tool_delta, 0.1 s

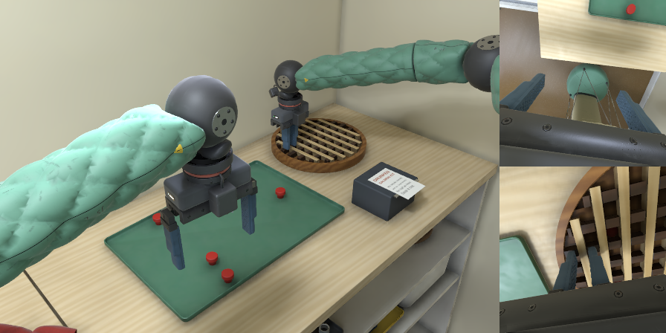R 90 722 1244, 0 100 0, 73 0 69, 19. L -69 472 537, 0 100 0, 81 0 59, 110. Camera 769, -2 54 84, 100 4 0

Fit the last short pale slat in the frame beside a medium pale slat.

R500500500500500500507 L500500500500500500500
